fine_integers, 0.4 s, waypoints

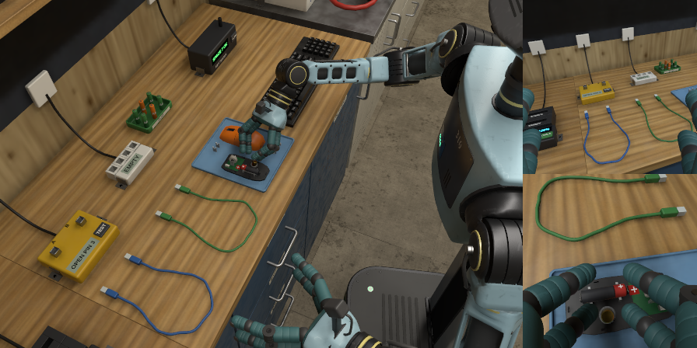R 526 -153 68, 38 65 -65, 89 -46 6, 20, tips 19 -18 131, 19 18 131, -19 17 131, -19 -18 131. L 408 334 318, 84 -51 -18, -53 -84 -9, 112, tips 19 66 131, 19 -66 131, -19 -66 131, -19 66 131. Base. Camera 361 608 960, 12 -61 -78, -99 -14 -4
52600,-15296,6819,-21652,-13555,-10355,1973,1857,-1805,13099,1857,1788,13120,-1857,1741,13072,-1857,-1761,13107,40758,33410,31785,20980,-6976,18021,11170,1857,6612,13103,1857,-6615,13101,-1857,-6615,13101,-1857,6616,13100,0,0,0

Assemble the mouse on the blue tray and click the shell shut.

52586,-15258,4151,-21615,-13533,-10063,1978,1857,-1828,13104,1857,1784,13124,-1857,1736,13077,-1857,-1801,13112,40751,33427,31781,20972,-6981,18033,11170,1857,6612,13103,1857,-6616,13100,-1857,-6616,13100,-1857,6616,13100,7,13,0
